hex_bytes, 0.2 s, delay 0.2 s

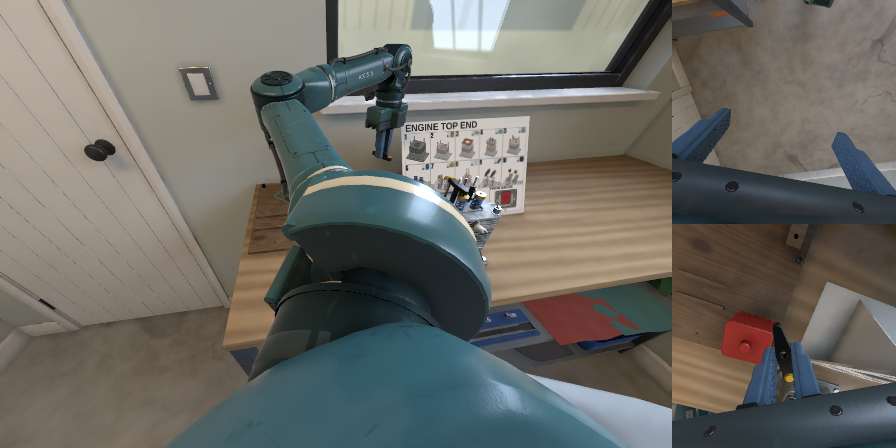R 130 251 616, 0 100 0, 74 0 67, 16. L -459 229 -36, 0 100 0, -22 0 -98, 110. Base. Head -77 40. Camera 454, 0 64 77, 100 0 0

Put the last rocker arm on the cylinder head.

6DC7CC7A97E77EC504FEF800800800800800800000800800800800800
